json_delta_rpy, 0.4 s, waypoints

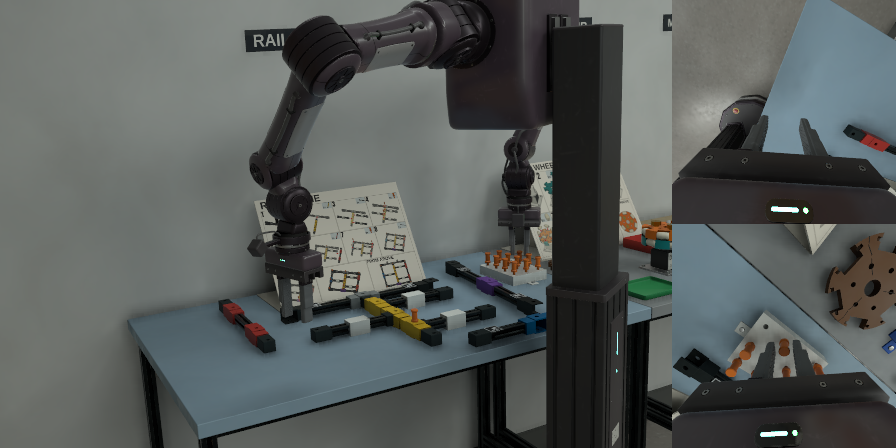R 235 -504 62, 0 0 -100, -96 -28 0, 25. L 301 394 152, 0 0 -100, 98 -17 0, 44. Base. Camera -555 1413 602, 58 -79 -21, -81 -58 -6

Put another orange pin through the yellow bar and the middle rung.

{"right": {"position": {"x": -0.6, "y": 0.3, "z": -14.2}, "rotation": {"roll": -0.2, "pitch": 0.0, "yaw": 0.0}}, "left": {"position": {"x": -0.3, "y": 0.0, "z": 0.0}}, "base": {"forward": 0.0, "left": 0.1, "turn_left": 0.0}}
